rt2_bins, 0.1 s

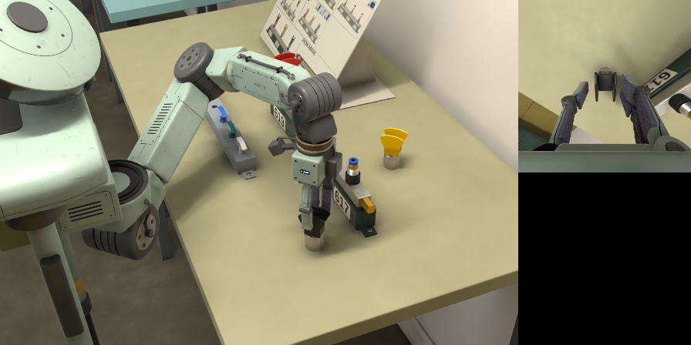R 568 -118 92, 0 1 -100, 73 69 0, 54. Base. Camera 169 -997 921, 25 75 -61, 94 -35 -5

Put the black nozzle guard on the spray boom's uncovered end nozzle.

0 128 128 124 128 128 128 141 128 128 128
